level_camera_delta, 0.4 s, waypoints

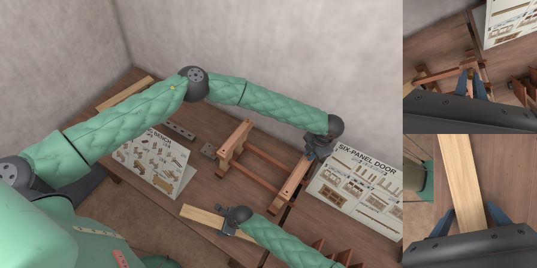R 89 1175 289, -29 95 11, 34 0 94, 78. L 441 930 503, -1 100 -1, 37 -1 -93, 14. Base. Camera 1193, -1 83 55, 100 1 0

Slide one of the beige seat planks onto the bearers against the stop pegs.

R500501500500500500470 L500502500500500500511 B500500500
